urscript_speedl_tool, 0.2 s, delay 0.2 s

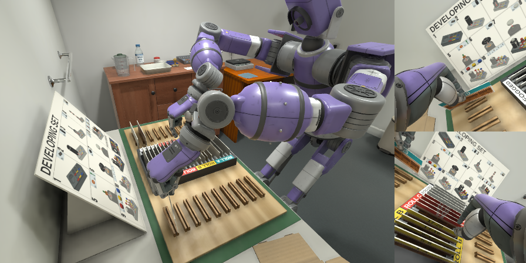R -62 394 625, -6 100 -2, -93 -6 -37, 2, tips 15 35 124, 16 61 126, 7 44 65, -10 42 58. L -67 368 335, -1 100 0, 90 0 44, 0, tips 15 -40 124, 17 -52 126, 7 -44 68, -10 -40 60. Base. Camera 1348, 0 52 85, 100 0 0

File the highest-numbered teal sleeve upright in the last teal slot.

speedl(in_tool([-0.181, 0.137, 0.014, 0.07, 0.00, -0.10]), a=5) # right
rq_move(250) # right
set_thumb([0.000, 0.000, 0.000]) # right
set_index([0.000, 0.000, 0.000]) # right
set_middle([0.000, 0.000, 0.000]) # right
set_ring([0.000, -0.002, 0.010]) # right
speedl(in_tool([0.140, 0.143, -0.005, 0.07, 0.06, -0.07]), a=5) # left
rq_move(255) # left
set_thumb([0.000, 0.000, 0.000]) # left
set_index([0.000, 0.000, 0.000]) # left
set_middle([0.000, -0.003, -0.006]) # left
set_ring([0.000, 0.000, 0.000]) # left
set_base([0.000, 0.000, 0.00])
